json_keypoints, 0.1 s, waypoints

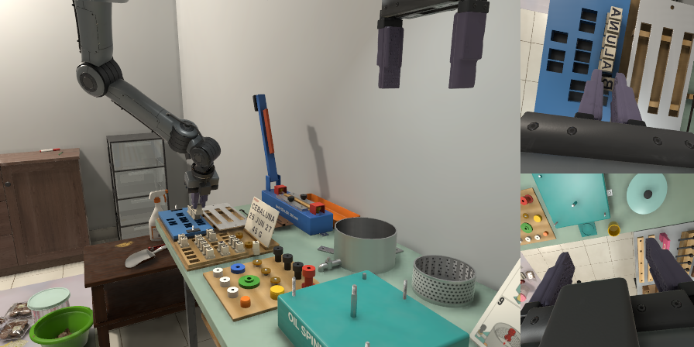R 339 -412 460, 0 0 -100, 0 -100 0, 94. L 278 381 92, 0 50 -87, 100 0 0, 16. Base. Camera -26 -740 455, 41 88 -23, 90 -43 -2
{"right": {"points": [339.2, -412.4, 579.5, 339.2, -355.2, 459.6, 339.3, -469.2, 459.4]}, "left": {"points": [278.3, 321.2, 196.5, 295.8, 380.9, 92.4, 259.9, 380.8, 92.4]}, "base": [0.0, 0.0, 0.000]}

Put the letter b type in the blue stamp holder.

{"right": {"points": [339.4, -412.5, 579.8, 339.4, -355.5, 459.8, 339.5, -469.5, 459.7]}, "left": {"points": [276.7, 325.7, 187.4, 292.0, 385.6, 83.4, 262.0, 385.7, 83.4]}, "base": [0.1, -0.3, 0.000]}
